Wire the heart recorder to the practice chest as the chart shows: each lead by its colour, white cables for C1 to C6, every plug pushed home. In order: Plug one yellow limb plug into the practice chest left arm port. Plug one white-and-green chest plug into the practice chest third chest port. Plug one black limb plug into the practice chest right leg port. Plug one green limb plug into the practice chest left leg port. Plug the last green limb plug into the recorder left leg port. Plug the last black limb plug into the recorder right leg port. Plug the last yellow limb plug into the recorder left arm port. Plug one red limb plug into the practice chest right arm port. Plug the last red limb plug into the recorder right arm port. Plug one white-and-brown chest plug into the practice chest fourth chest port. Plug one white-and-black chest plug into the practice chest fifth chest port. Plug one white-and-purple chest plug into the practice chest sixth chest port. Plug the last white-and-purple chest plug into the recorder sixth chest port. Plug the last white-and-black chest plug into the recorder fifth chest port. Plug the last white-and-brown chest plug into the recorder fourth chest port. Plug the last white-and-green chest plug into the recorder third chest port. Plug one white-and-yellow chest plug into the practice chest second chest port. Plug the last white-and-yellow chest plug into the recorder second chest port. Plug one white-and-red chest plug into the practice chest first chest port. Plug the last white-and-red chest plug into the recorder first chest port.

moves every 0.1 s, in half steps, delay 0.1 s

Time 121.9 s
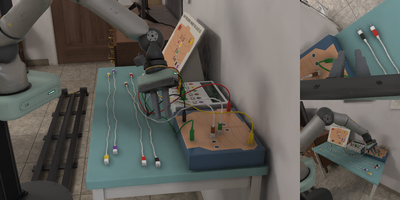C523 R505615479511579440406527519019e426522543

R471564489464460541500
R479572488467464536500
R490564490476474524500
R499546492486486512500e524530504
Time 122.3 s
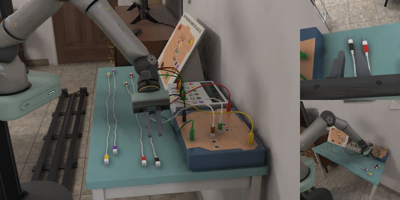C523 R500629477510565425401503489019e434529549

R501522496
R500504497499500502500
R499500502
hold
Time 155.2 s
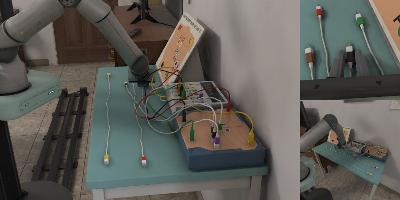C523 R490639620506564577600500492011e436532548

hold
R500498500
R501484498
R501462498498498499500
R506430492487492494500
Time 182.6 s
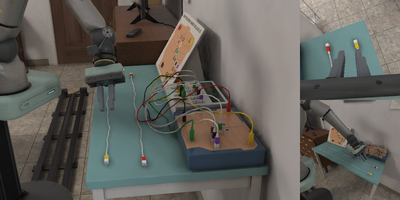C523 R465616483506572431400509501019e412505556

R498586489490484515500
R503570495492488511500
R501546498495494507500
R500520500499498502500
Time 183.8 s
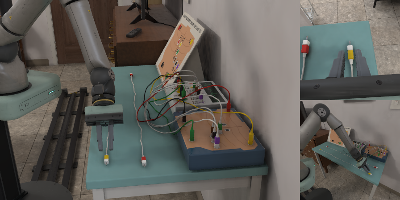C523 R465636471507568427400500490019e427520549

R501518496
R500516497
hold
hold
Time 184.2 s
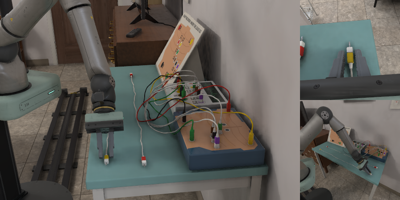C523 R465639470507568427400500490019e429522548

hold
R500500500500500500481
hold
hold
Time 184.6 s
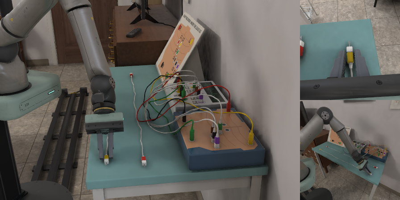C523 R465639470507568427400500490011e428522548

hold
R500492500
R500476500
R512452504503508492500
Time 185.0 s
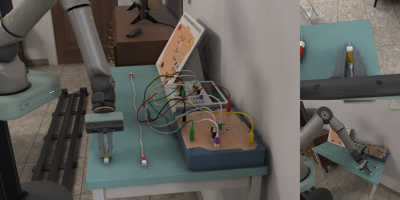C523 R465637470508568427400500490011e427520549

R535426510508522479500
R554410514511534466500
R563406515515542462500
R573414515517544458500
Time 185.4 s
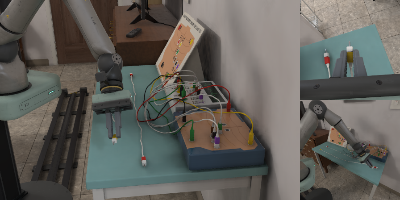C523 R476618473507573432404523515011e419512550

R583428517518546454500
R591448520516548453500
R593466521516550453500
R593478521517548451500
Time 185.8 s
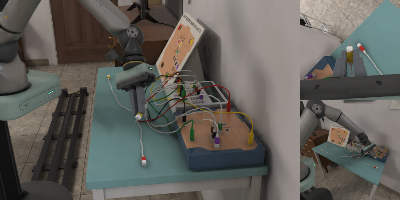C523 R495606478510579439429549551011e420514549

R591484517517548451500
R585486515518548454500
R582486516518548454500
R577486515516548453500
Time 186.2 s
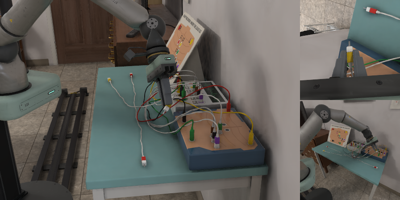C523 R516602482518582446481557580011e428521548

R576486514517548451500
R574486513517548451500
R573486515516548453500
R573490517516548453500
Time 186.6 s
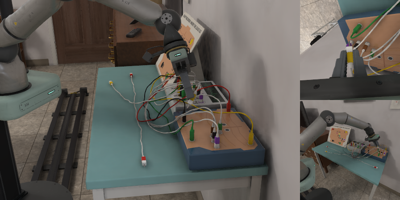C523 R531599485527581448525546585011e435529550

R573490517516548453500
R576494517517548451500
R579500519517548451500
R569522517514542459500
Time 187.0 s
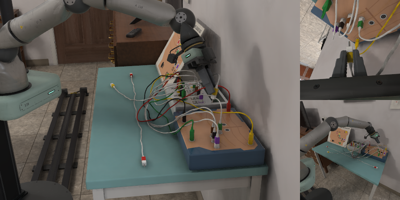C523 R548598489536577447568518571011e443541553

R546552511509530470500
R523570502505518482500
R508570499502510490500
R502562497502504494500
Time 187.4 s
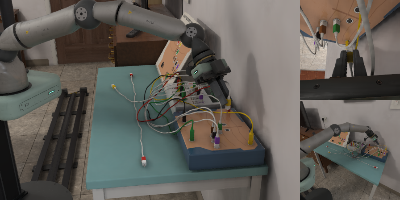C523 R555613490539573445581502559011e448552555

R500550497502502497500
R500534497501502498500
hold
hold
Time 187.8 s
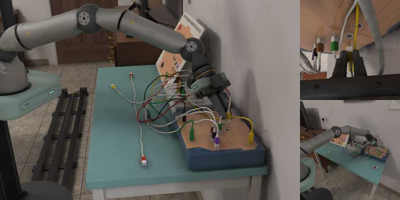C523 R555619490540573445581500558011e449555555

hold
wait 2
R500504500
R500508500
R501510498
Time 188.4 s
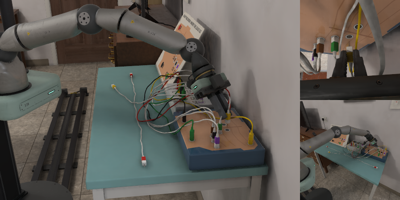C523 R555619490540573445581500559011e449555555

R501510498
R500512500
R500512500
R500512500
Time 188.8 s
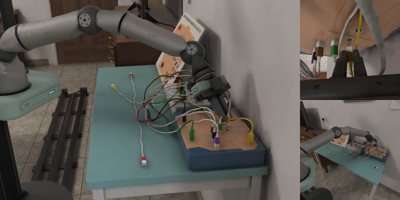C523 R555622490540573445581500559011e450557555

R498512499
R498516499
R498518499
R498520499
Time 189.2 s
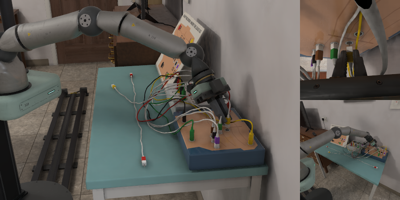C523 R555623490540573445581500559011e450557555

R498520499
R500524497
R500526497
R500530497
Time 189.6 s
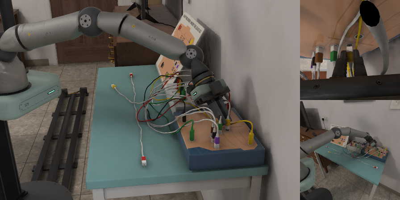C523 R555624490540573444581500559011e450558556

R500532497
R498532499
R498536499
R503504500502500501500
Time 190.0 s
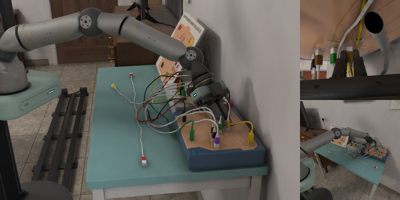C523 R555625490541572444581500559011e450558556

R501504498
hold
hold
hold
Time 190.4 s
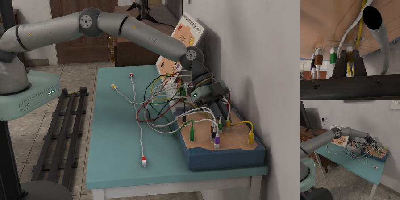C523 R555625490540572444581500559011e450558556

hold
R500500500
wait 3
R500500500500500500510
R500500500500500500504
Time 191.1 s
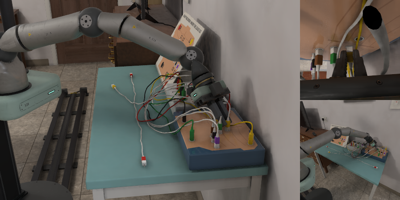C523 R555625490540572444581500559021e450558556

hold
R495492504502500501500
R489478512
R485454521506502502500
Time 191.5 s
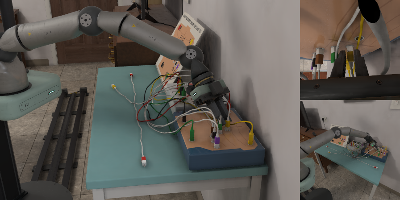C523 R554623491540573445581500559015e449555557

R480432528511504505500
R474418533520506509500
R471410538531508512504
R453422553537508514500
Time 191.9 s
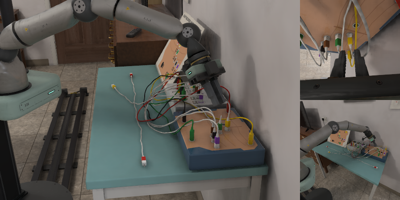C523 R547603500532585457584496554019e445543555

R434448573540508513500
R423470588537508514500
R417488593534508514500
R415496597534508514500
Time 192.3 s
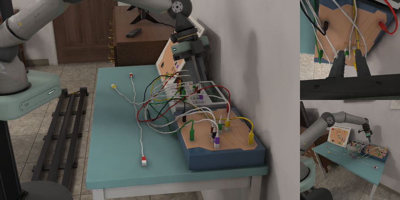C523 R532598516522595477587491548019e434525557

R412494597535510513500
R413496595535510513500
R413496595534508514500
R413496595534508514500
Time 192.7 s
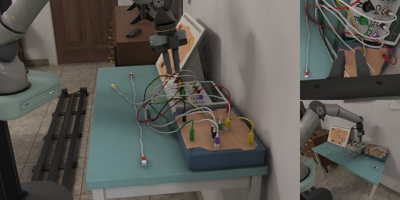C523 R510596540511599504592488538019e422512560

R413496595534508514500
R413500595532508513500
R413506595532508513500
R413514595534508514500
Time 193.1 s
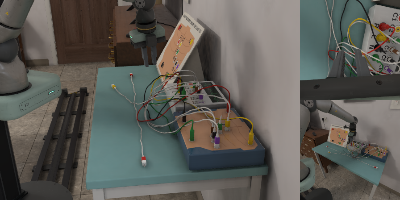C523 R493596558504597524594488531019e410503562

R416522595534508514500
R417530593534508511500
R418536592532508510500
R421542588531508512500
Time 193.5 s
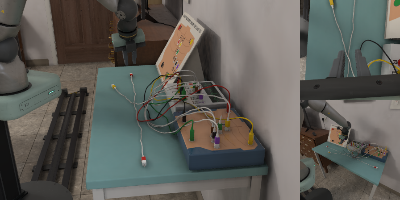C523 R473604581498587549597491521019e403498562

R420548586531508512500
R424554584531506512500
R430562578532508513500
R447572565532508513500
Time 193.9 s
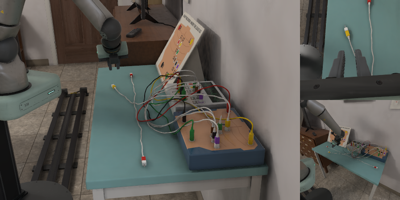C523 R458614597494575566599495515019e405500560

R465580549531508512500
R481574533526506508500
R493558517518504505500
R497534508509502504500
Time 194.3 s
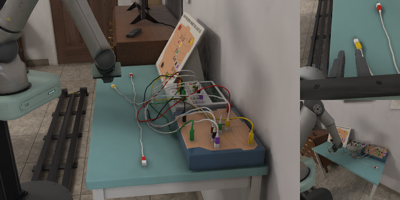C523 R453630605492560579599499510019e419513549

R499514502503502502500
hold
hold
R508504516500486500500
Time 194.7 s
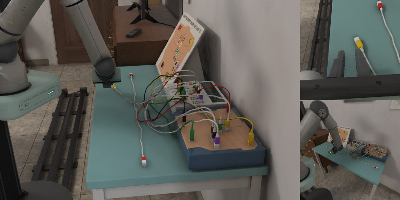C523 R453632605491559580599500511019e421515548

R516508536498470499500
R521512547498462499500
R518514544500462500500
R513520531500474500500
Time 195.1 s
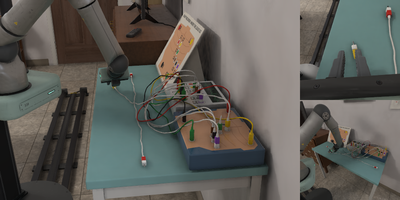C523 R457635615470559575593500537019e430521555

R505524518498488499500
R501522508498496499500
R501518506
R500510500
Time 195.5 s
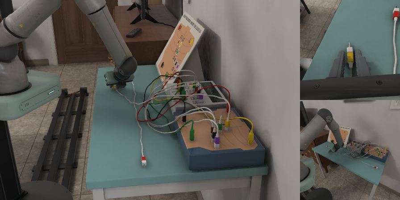C523 R457639617468560573592500540019e434525557

hold
hold
hold
R500500500500500500481
hold
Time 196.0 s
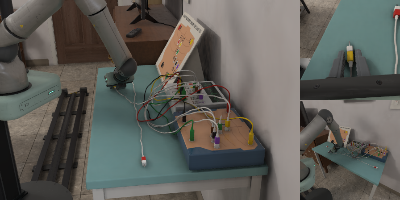C523 R457639617468560573592500540011e434525557

hold
hold
R500492500
R500476500
R511450495496496495500
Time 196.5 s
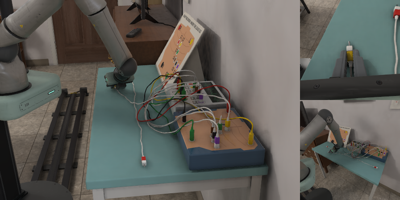C523 R457637617468560573592500540011e433524557

R528422485490490486500
R541404480486486478500
R549398476482482473500
R560402471479478471500
